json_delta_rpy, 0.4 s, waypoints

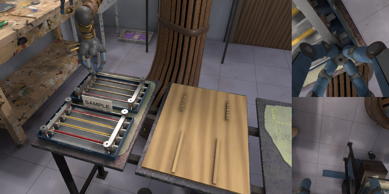R 462 -353 236, 0 0 -100, 0 100 0, 195, tips 0 -110 179, 109 0 179, 0 109 179, -109 0 179. L 629 78 67, 0 0 -100, 72 -69 0, 19, tips 0 19 178, 19 0 178, 0 -19 179, -20 0 178. Camera 1049 1027 730, -48 -59 -65, -77 63 -1

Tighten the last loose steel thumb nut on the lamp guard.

{"right": {"position": {"x": -0.1, "y": -0.1, "z": 0.1}}, "left": {"position": {"x": 0.2, "y": 0.8, "z": 1.3}, "rotation": {"roll": 0.1, "pitch": 0.2, "yaw": -37.5}, "grip": 0.02, "thumb": {"thumb_x": 0.0, "thumb_y": -22.1, "thumb_z": -14.0}, "index": {"index_x": -32.1, "index_y": 0.4, "index_z": -22.0}, "middle": {"middle_x": 0.4, "middle_y": 33.6, "middle_z": -22.9}, "ring": {"ring_x": 33.6, "ring_y": -1.0, "ring_z": -22.9}}}
